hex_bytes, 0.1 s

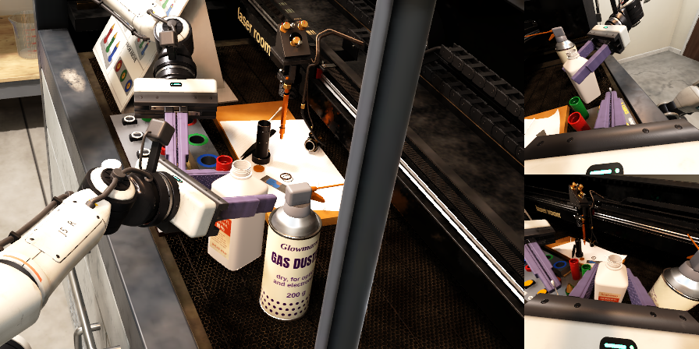R 34 621 855, 66 37 65, 70 0 -71, 60. L -72 652 921, 11 45 -89, -99 0 -13, 1. Base. Camera 726, 5 57 82, 100 -8 0

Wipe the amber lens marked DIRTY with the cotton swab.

8008008008008008009FF800851802800800800FFF800800800
